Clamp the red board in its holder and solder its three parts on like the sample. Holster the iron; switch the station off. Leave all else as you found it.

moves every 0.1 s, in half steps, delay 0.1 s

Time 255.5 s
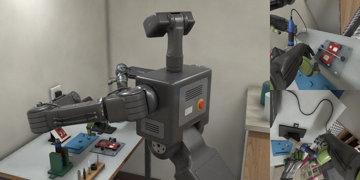C517 R475630602463532413559580504065t515507624i521587626m504587625r488587622l472590609e553604636 L456652567509599492419502441016t517475607i517432608m506456574r490459564l478460558e420596484

L477496530499560503500l501501501
L477496530499560503500
L475498531499560503500
L474500533498558501500e539488594
L474502533499554503500e543486590
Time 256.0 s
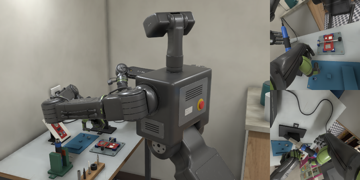C517 R475630602463532413559581504065t515507624i521587626m504587625r488587622l472590609e553604636 L449652575501599489400500494016t517475607i517432608m506456574r490460566l479461559e426597508

L475504531501548502500e545490579
L482516520501532502500
L491524510499518503500
L496518501500508500500
hold
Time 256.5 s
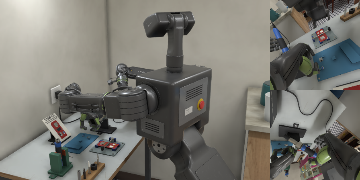C517 R476630602463531413559581504065t515507624i521587626m504587625r488587622l472590609e553604636 L444656582496599490405499530016t517475607i517431608m506456574r490460566l479461559e436596526

hold
hold
hold
hold
hold
